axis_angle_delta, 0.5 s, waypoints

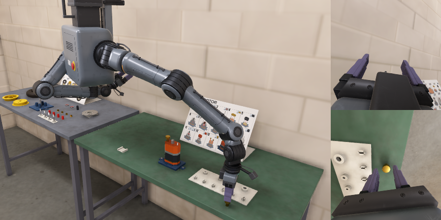R 339 -721 904, 0 0 -100, -81 -58 0, 40. L 328 233 1246, 86 0 51, 0 -100 0, 94. Base. Camera -401 -1396 1640, 49 80 -35, 85 -52 2

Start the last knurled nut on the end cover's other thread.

right position: -0.1 0.1 -1.6; rotation: -0.87 -0.49 -0.10 0.8
left rotation: 0.24 0.97 0.00 0.1
base: 0.0 0.0 0.0
